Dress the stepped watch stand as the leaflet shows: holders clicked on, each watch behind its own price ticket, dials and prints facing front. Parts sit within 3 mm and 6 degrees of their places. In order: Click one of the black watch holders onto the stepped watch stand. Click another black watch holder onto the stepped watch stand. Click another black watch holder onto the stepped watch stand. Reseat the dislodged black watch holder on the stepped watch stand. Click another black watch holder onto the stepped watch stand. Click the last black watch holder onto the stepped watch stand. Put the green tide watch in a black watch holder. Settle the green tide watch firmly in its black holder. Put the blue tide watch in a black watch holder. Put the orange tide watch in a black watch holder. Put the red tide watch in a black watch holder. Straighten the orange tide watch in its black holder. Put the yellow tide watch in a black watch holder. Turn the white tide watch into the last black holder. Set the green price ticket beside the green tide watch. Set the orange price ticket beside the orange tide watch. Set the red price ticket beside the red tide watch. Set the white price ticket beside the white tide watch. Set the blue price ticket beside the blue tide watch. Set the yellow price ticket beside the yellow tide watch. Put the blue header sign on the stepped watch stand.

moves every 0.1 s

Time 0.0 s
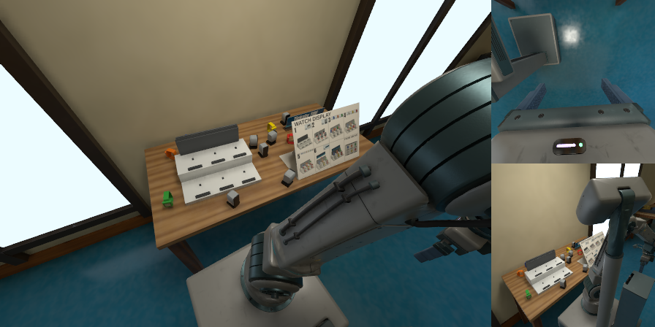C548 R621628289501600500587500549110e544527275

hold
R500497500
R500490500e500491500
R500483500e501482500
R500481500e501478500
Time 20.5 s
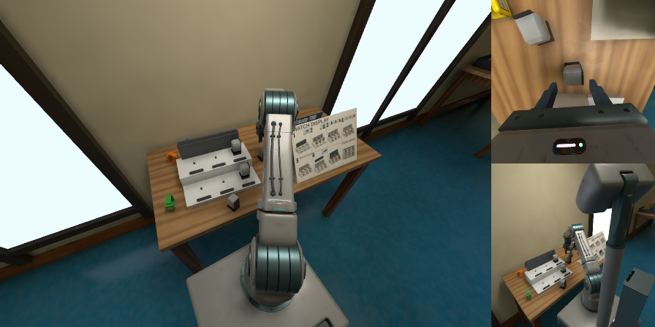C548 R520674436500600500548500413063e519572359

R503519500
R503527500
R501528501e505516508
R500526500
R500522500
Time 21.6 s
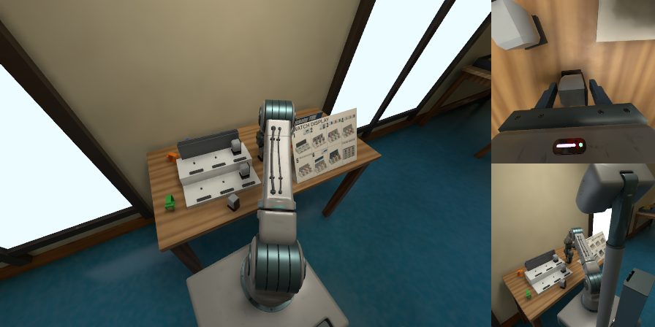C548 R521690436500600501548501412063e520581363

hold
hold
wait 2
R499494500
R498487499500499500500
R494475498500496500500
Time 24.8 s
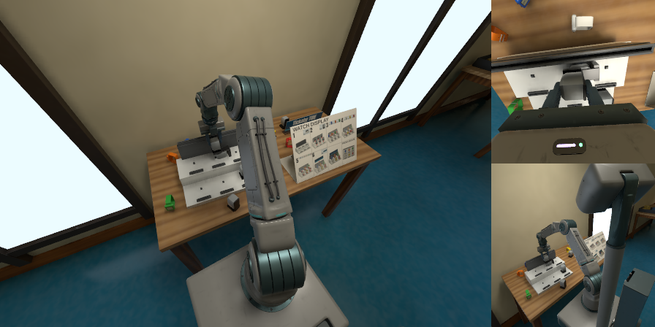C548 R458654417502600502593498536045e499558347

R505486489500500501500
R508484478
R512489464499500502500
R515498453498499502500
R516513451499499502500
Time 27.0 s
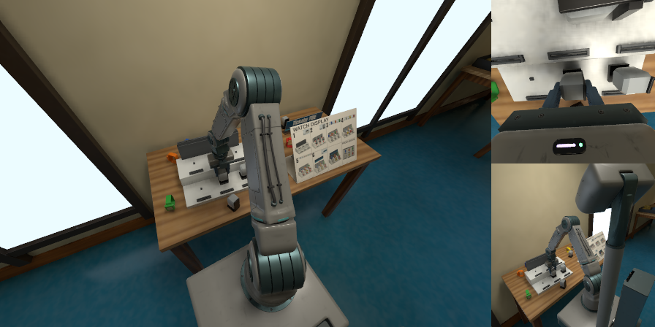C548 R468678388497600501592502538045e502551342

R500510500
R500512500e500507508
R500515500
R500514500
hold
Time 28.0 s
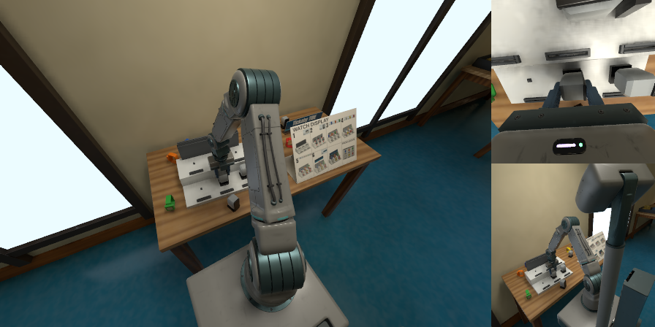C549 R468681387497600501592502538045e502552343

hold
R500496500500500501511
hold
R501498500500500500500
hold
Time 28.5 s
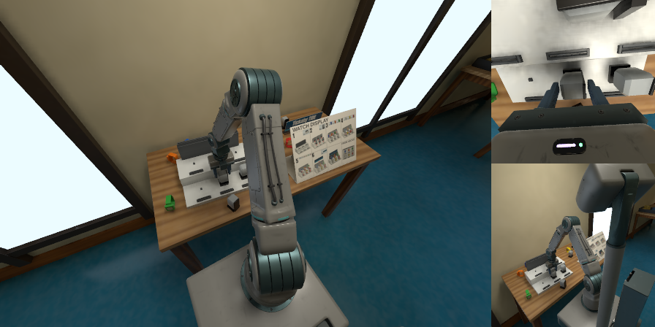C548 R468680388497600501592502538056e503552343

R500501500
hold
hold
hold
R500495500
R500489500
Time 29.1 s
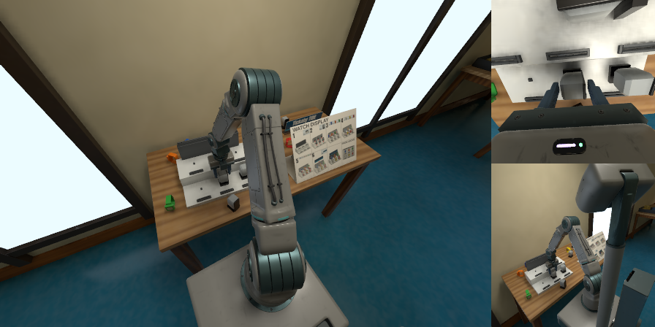C549 R468679387497600501592502538056e503552343

R499480501501503500500
R498474503503506501500
R495473507506512502500
R492478512509518502500
R490488517513525501500
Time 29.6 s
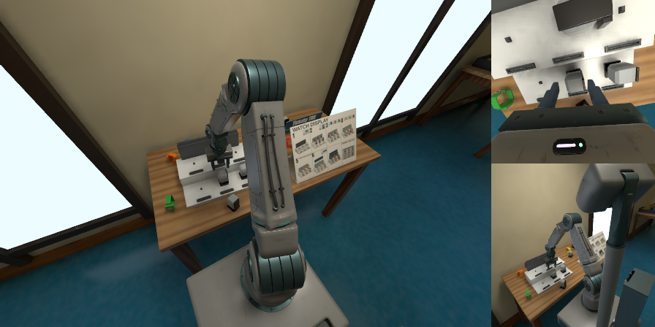C548 R466668390496599509597502523056e502545335

R488496519516530501500
R489500519517533499500
R490501519517533497512
R491500519517533495500
R491499519516533493500
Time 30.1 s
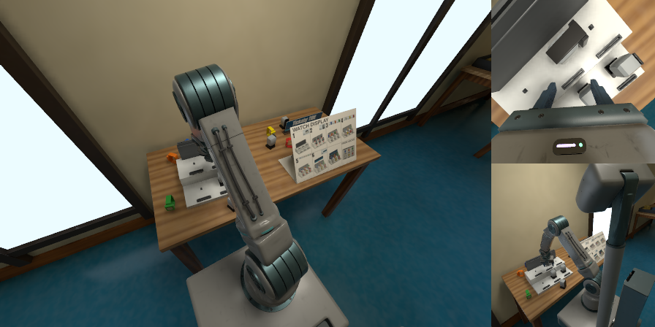C548 R461667400510593535595501469068e476547324

R492498518515533491500
R493499517515533489500e440540485
R493499516514533487500
R493498515512532486500
R493498512509529487500
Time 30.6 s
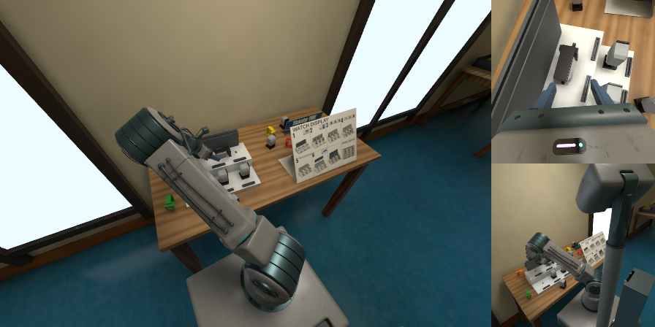C548 R456666408549578539562500422068e448566318

R495499509507525489500
R497500506505517492500
R499500504502510494500
R499500501501504497500
hold
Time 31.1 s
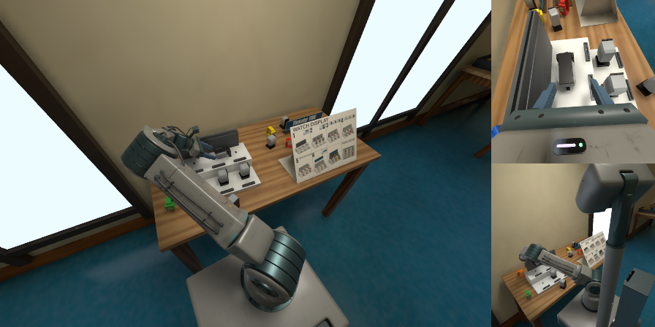C548 R455666410568568528539500408068e441581322

R500500500500500500500
hold
hold
hold
R500500499
hold
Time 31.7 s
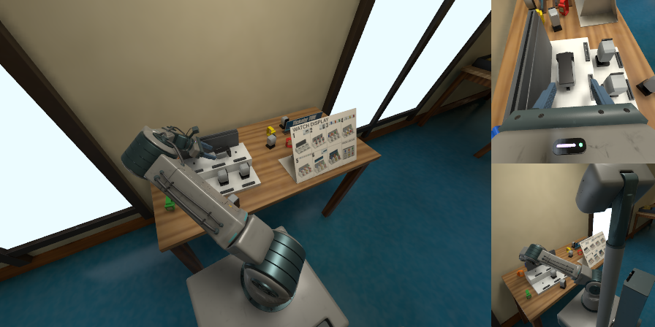C548 R455666410568568528539500408068e441582322

R501501501
R503503504
R507508508500500501500
R512513509
R517516508
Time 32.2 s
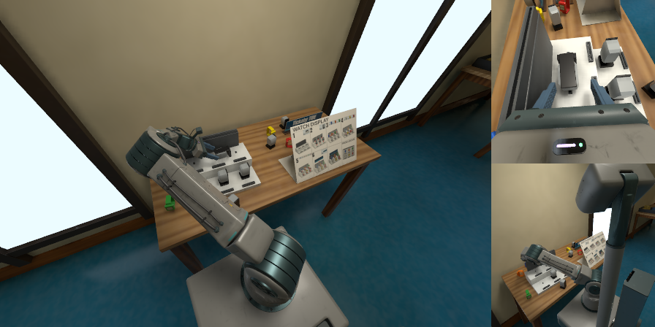C548 R458670413567568528538500408068e442583325

R518517507
R516516507
R512512505
R508508503
hold
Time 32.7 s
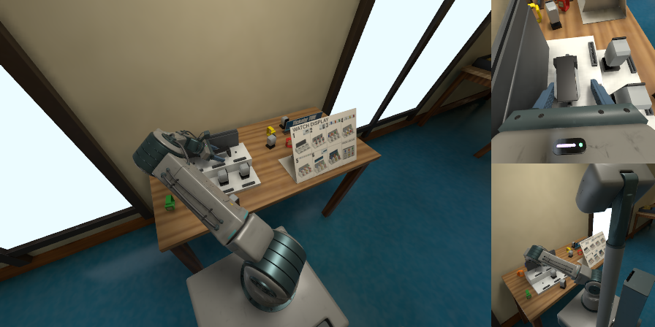C548 R464676416567568528538501408068e443587328

R501501500
hold
R500500500499500500463
R500500500
R500500500500500500500
hold
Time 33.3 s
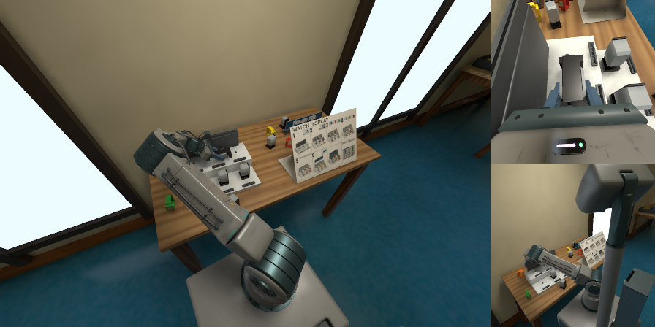C548 R464676416567568528539500408041e443587329

hold
hold
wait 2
R502492499499500502500
R504482499498500504500
R507471499496500511500
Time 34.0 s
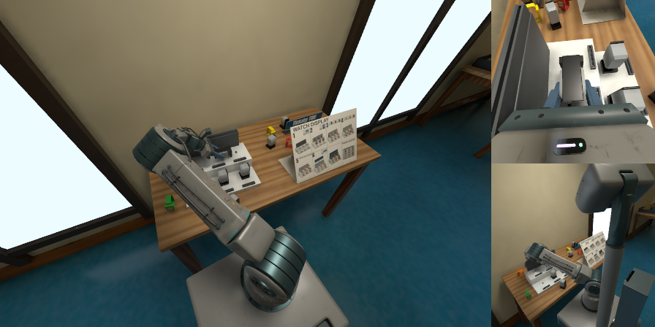C548 R465671416564571527539500408041e445583328

R509467500493500518500
R513466503490500526500
R515471505487500531500
R515477507485500536500
R515484509484500539500
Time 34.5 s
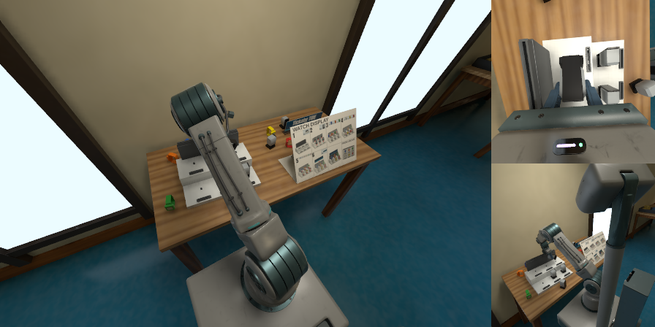C548 R471657418521597509539500408041e472559336

R515489511484501541500
R515494511484501542500
R513499512485500540500
R512502512486500538500
R509505510487500534500
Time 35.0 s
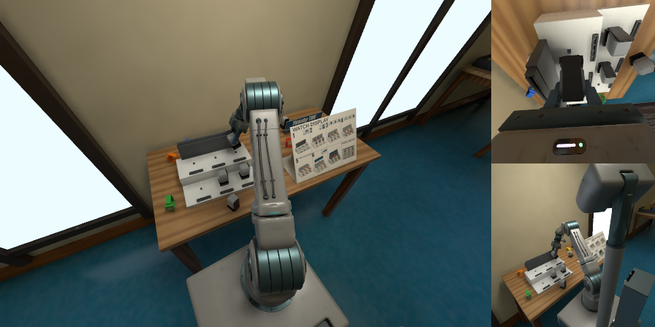C548 R478655424457588482539500408041e507564353

R508508508489500529500
R506510505492500521500
R504512503494500515500
R502511501
R501509500
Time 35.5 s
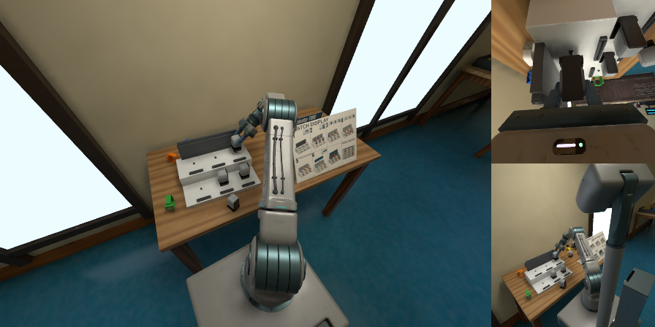C549 R481660426434570473539501408041e521580362

R500505499
hold
R500501500
hold
hold
R499505500
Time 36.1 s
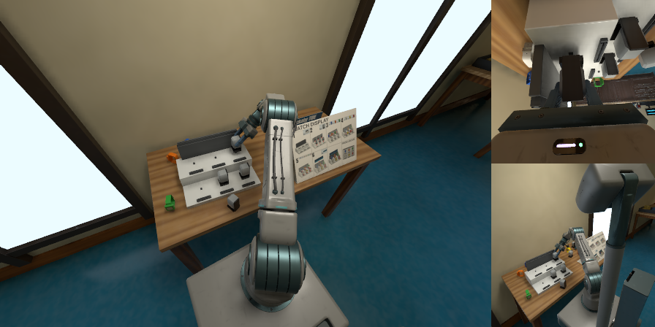C548 R481661426435571473539500408041e521580363

R498510499
R498512499
R499510500
R499510500
R499511500
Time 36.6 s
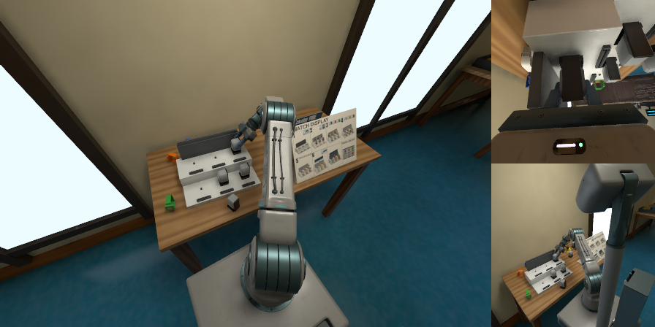C548 R480666426435571473539501408041e520583364

R498512499
R497514499500500500500
R497513499
R497511499
hold
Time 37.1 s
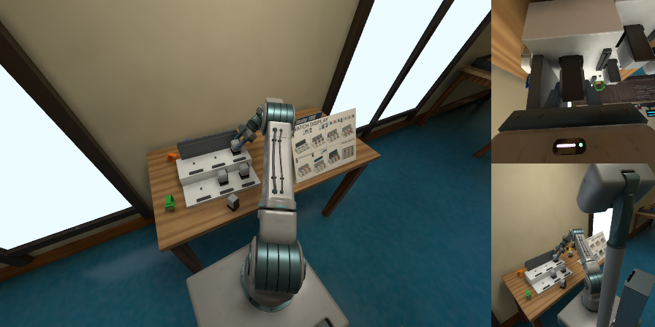C548 R480667426434570473539502408041e520584365

hold
R499504500
R501498500
R501497500
hold
hold
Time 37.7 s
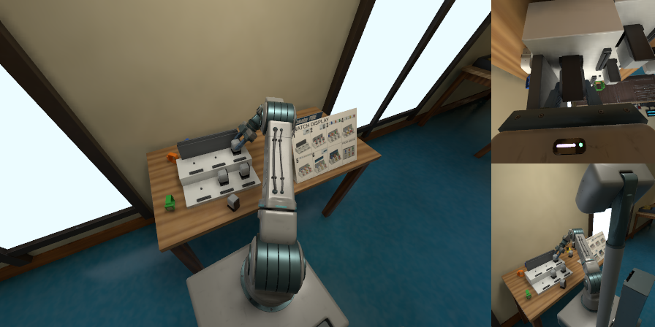C549 R480667425435571473539501408041e521583364

R500497500500500500510
hold
hold
hold
hold
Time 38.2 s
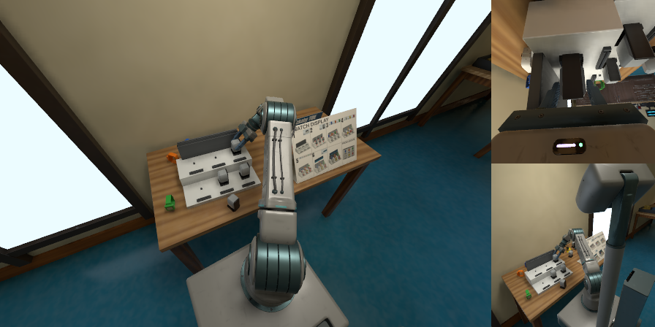C549 R480666425435571473539501408051e521583364

hold
R500495500
R500489500
R500476499
R501466497
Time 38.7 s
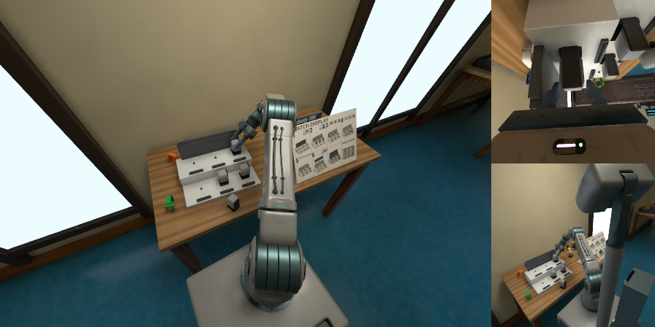C549 R480660425435571473539501408051e521580363

R501464490501498498500
R501471481502496495500
R500486467504494491500
R500501456506492487500
R500514447507491485500
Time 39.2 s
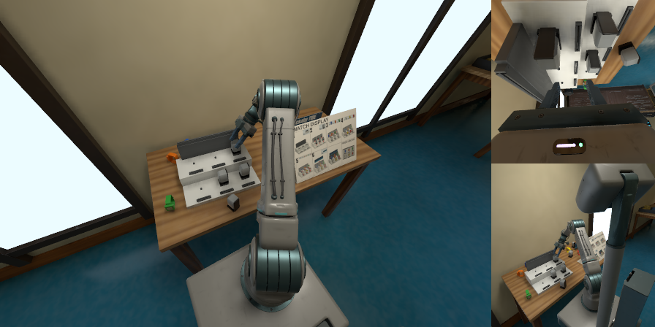C548 R481652411448581473547501412051e517562352

R501521444508490484512
R502524442509489484500
R501523442510489484500
R501523442510489484500
R501523443510490485500
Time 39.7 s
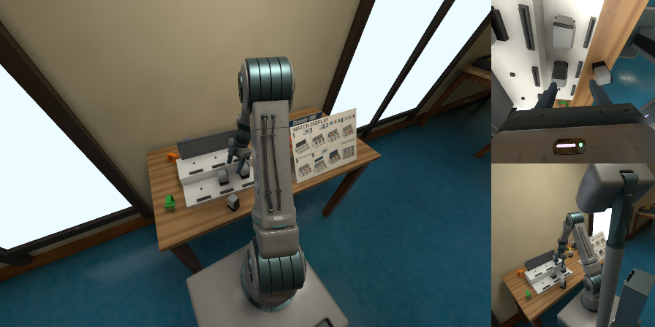C548 R482663384473594481561501421063e507544335

R501522444511490486500
R501521446512490486500
R501518452511491488500
R500515461508492490500
R500510474505495494500
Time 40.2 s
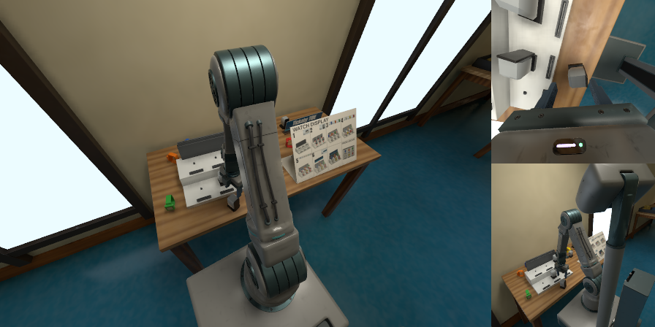C548 R483674358497600498574501433063e497537321

R500505485503497496500
R501502493502499498500
hold
hold
hold
hold
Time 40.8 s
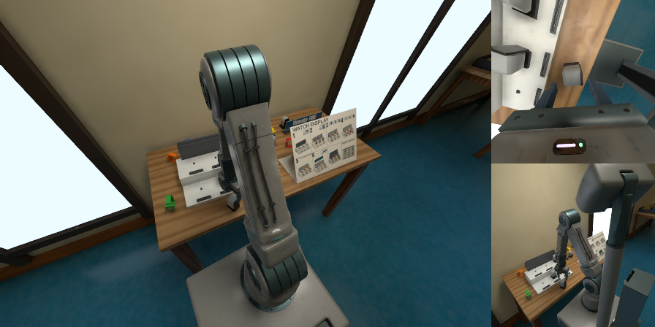C548 R483674355499600501575501434063e494536318

R500509501
R501519502499499499500
R501527502
R501528501500499500500
R501526500
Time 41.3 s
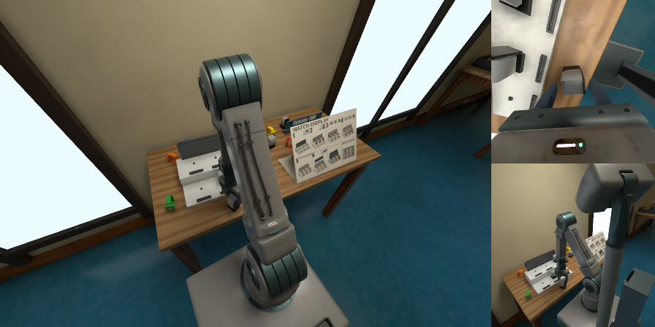C548 R483684355500600500576500435063e491542327

R500521500
R499514500
R500508500
hold
hold
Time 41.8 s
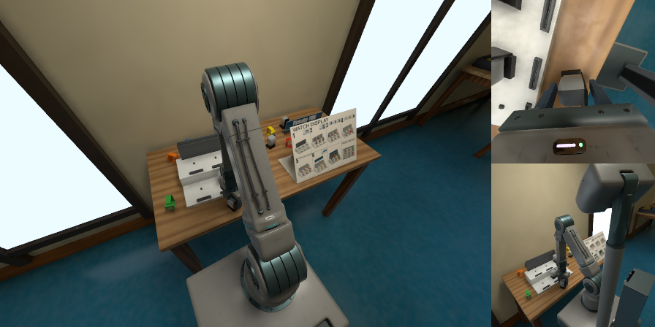C548 R483691356500600500576500435063e490547333

hold
R500500499500500500471
hold
R500500500
hold
hold
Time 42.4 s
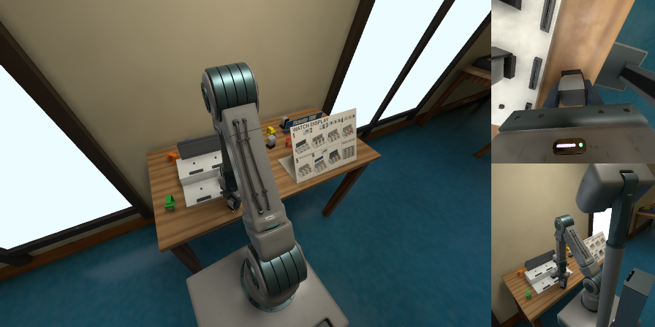C548 R483691355500600500576500435045e490547333

hold
R499495500
R498489501500499500500
R494478503500495500500
R488470506500490500500
R479465511500484500500e503482475
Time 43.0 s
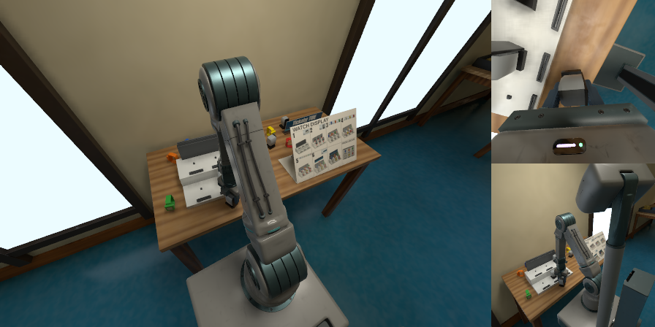C548 R481683357500600500580500440045e490542326

R471467515500477500500
R463476520500471500500
R457486523500467500500
R452496525500464500500
R451502525500463500500
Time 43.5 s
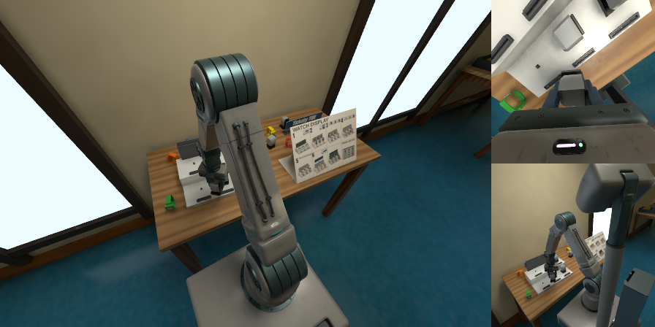C548 R461672366500600500599500488045e488541324

R454506523500465500500
R459508521500468501500
R469509516500476501500
R479510511500484501500
R489508505500491500500
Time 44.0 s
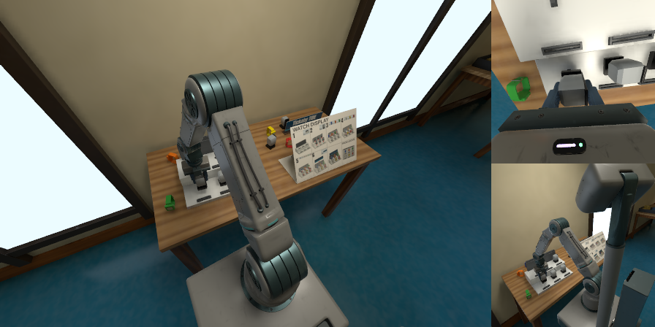C549 R443676375500600500593500536045e481550333

R496506502
hold
hold
hold
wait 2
R499505501501500501500
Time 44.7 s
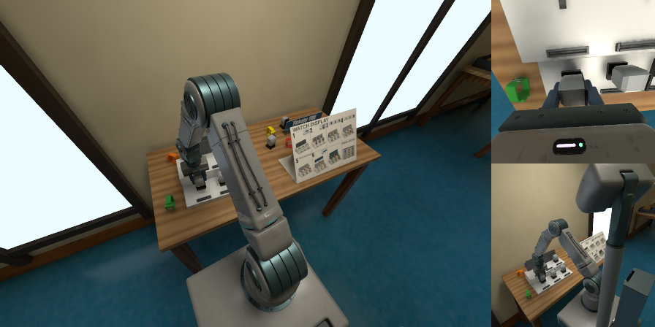C548 R442678376500600500592500539045e481552334

R499511501
R499513501
R500511501
R500509500
R500510500
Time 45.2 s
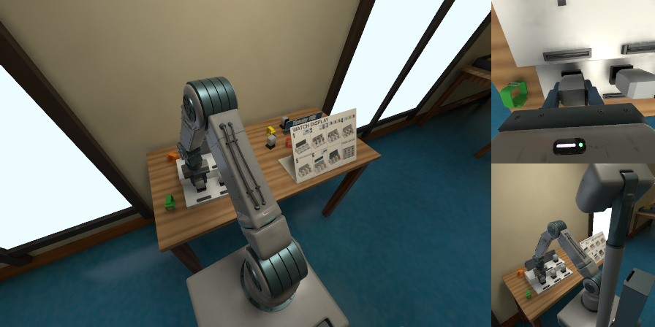C548 R441683376499600501592501539045e479555336

R500512500
R500515500
R500514500
hold
hold
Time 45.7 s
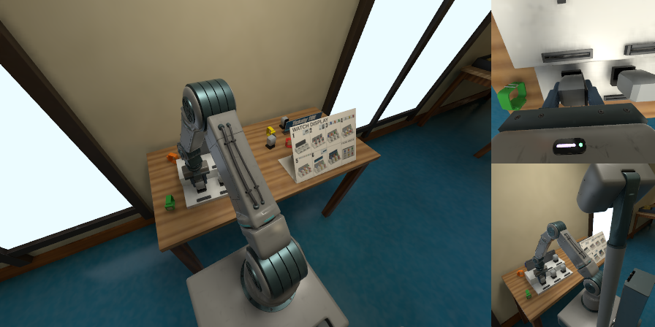C548 R441685377499600501592501539045e478556338

R500504500
R500498500
R500496500
hold
hold
R500496500500500500511
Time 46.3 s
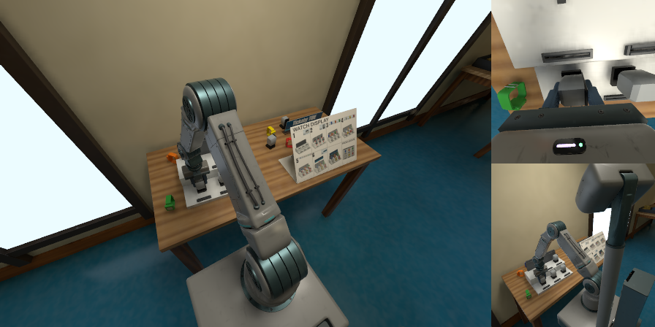C549 R441684376499600501592500539045e478556336

hold
hold
R501500499
hold
hold
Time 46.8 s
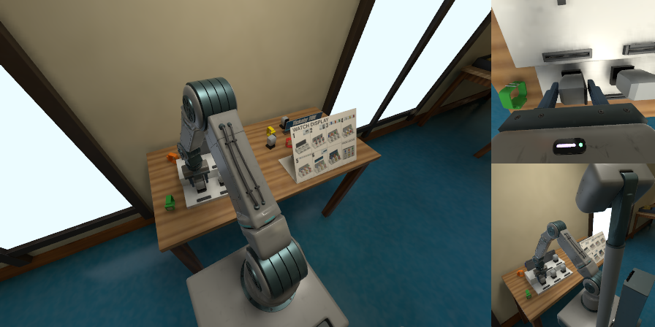C548 R441684376499600501592501539056e479555336

hold
R500494500
R500485500
R500469500
R500455499
R500441500
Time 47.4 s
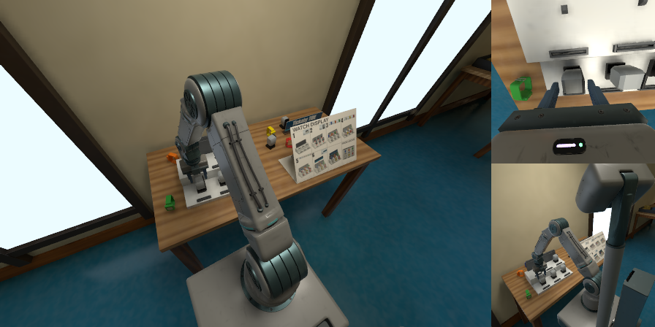C548 R441672376499600501592501539056e482549331

R501434500
R500430500
R500431500
R500438500
R500447500
